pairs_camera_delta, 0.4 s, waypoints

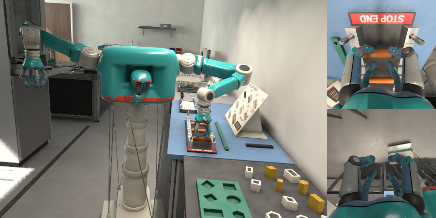R -589 -110 1195, -6 96 26, 75 -13 65, 42, tips 0 -28 123, 28 0 123, 0 27 123, -27 0 123. L 200 135 1370, -5 96 28, -74 15 -65, 41, tips 0 27 123, 27 0 123, 0 -27 123, -27 0 123. Base. Camera 559, 6 -96 -27

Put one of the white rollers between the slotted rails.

R: position x=+0 y=+0 z=+0 grip=+1 thumb thumb_x=+0 thumb_y=+0 thumb_z=+0 index index_x=+0 index_y=+0 index_z=+0 middle middle_x=+0 middle_y=+0 middle_z=+0 ring ring_x=+0 ring_y=+0 ring_z=+0 | L: position x=+4 y=-60 z=-18 rotation rx=+0.0 ry=-0.5 rz=-0.1 grip=+1 thumb thumb_x=+0 thumb_y=+0 thumb_z=+0 index index_x=+0 index_y=+0 index_z=+0 middle middle_x=+0 middle_y=+0 middle_z=+0 ring ring_x=+0 ring_y=+0 ring_z=+0 | base forward=+0 left=+0 turn_left=+0.0
